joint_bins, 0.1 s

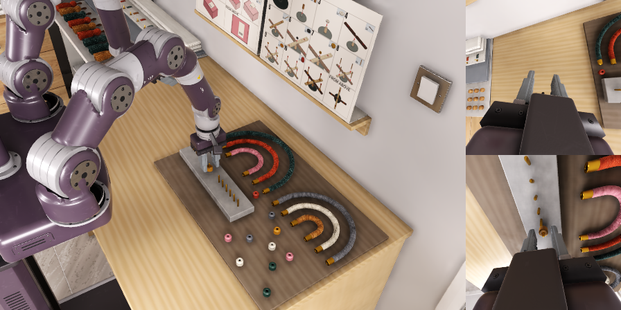R joints -25 52 22 80 0 26 -65, 460 -1 61, 1 0 -100, 100 1 1, 31. L joints 15 22 29 120 0 -36 -34, 483 300 202, 67 18 -72, -18 -90 -39, 36. Torso joints 763. Base. Camera 36 -864 973, 37 64 -67, 86 -50 0

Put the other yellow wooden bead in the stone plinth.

134 121 129 133 128 129 122 84 128 128 128 128 128 128 128 97 128 128 128 128
